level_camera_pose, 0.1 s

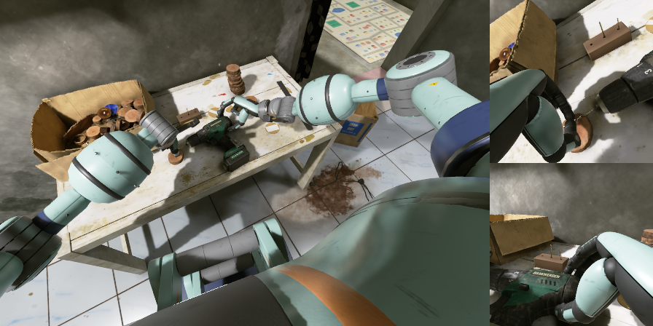R -65 559 516, -68 72 -14, -55 -37 75, 42, tips 15 14 124, 24 72 126, 7 71 125, -10 43 55. L -224 574 395, 9 99 -7, 62 -11 -77, 0, tips 18 -38 106, 20 -52 107, 6 -45 63, -10 -43 56. Camera 596, 0 85 52, 100 0 0
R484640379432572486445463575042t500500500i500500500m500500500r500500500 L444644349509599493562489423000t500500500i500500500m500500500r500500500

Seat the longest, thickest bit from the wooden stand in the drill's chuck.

R484640379432572487445462575027t501527494i498487497m500486495r500499501 L444644349510599493562488422000t501494498i501506496
